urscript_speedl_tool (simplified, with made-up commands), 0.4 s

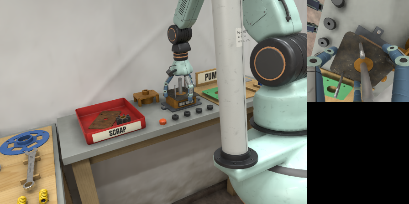R 94 358 937, 0 100 -1, -40 1 92, 117, tips 0 -60 148, 62 34 147, -61 33 147. Base. Camera 408, -3 38 92, 100 9 0

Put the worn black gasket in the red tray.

speedl(in_tool([0.001, -0.001, -0.053, 0.00, 0.00, 0.00]), a=5)
rq_move(73)
set_thumb([0.000, 0.000, 0.000])
set_index([0.000, 0.000, 0.000])
set_middle([0.004, 0.000, 0.000])
set_base([0.000, 0.000, 0.000])
